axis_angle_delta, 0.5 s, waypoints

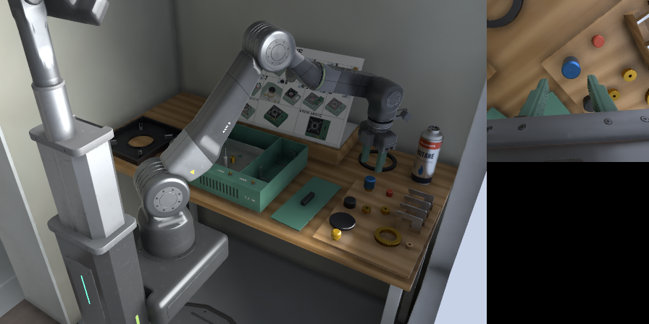R 546 -392 105, 0 1 -100, -55 -83 -1, 52. Base. Camera -581 -654 829, 71 45 -55, 53 -85 -1

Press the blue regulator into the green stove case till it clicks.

position: 0.1 -0.2 0.0; rotation: -0.94 -0.33 -0.06 0.3
